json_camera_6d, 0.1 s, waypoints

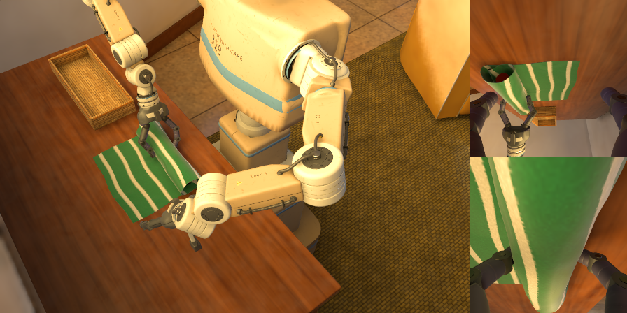R -215 -26 1333, 20 85 48, 82 -41 39, 57, tips 0 -39 146, 0 35 147. L -162 134 1084, -37 6 93, -83 44 -36, 119, tips 0 68 146, 0 -67 147. Base. Camera 1059, 0 -62 -78
{"right": {"position": [-0.215, -0.026, 1.333], "rotation": [-0.531, -0.322, 0.784, 0.825, -0.410, 0.390], "gripper": 0.057, "thumb": [0.000, -0.039, 0.146], "index": [0.000, 0.035, 0.147]}, "left": {"position": [-0.162, 0.134, 1.084], "rotation": [0.425, 0.898, 0.116, -0.826, 0.437, -0.356], "gripper": 0.119, "thumb": [0.000, 0.068, 0.146], "index": [0.000, -0.067, 0.147]}, "base": [0.000, 0.000, 0.000]}

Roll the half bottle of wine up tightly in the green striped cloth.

{"right": {"position": [-0.216, -0.025, 1.333], "rotation": [-0.526, -0.323, 0.787, 0.825, -0.418, 0.380], "gripper": 0.042, "thumb": [0.000, -0.013, 0.140], "index": [0.000, -0.003, 0.133]}, "left": {"position": [-0.163, 0.134, 1.085], "rotation": [0.430, 0.896, 0.108, -0.824, 0.439, -0.358], "gripper": 0.120, "thumb": [0.000, 0.068, 0.146], "index": [0.000, -0.068, 0.147]}, "base": [0.000, 0.000, 0.000]}
